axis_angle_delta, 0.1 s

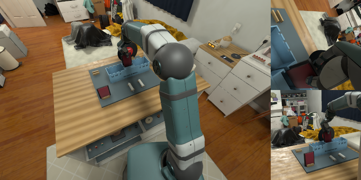R 682 207 173, 8 -24 -97, 78 61 -8, 10, tips 15 32 124, 21 58 125, 4 55 125. Base. Camera 16 170 628, 62 -3 -78, -4 -100 0

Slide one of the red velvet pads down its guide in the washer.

position: 0.2 -0.4 -1.0; rotation: -0.99 0.05 0.13 0.4; gripper: 0.0; thumb: 0.2 1.1 -0.3; index: 0.0 -0.8 -0.3; middle: 0.0 -0.4 -0.2
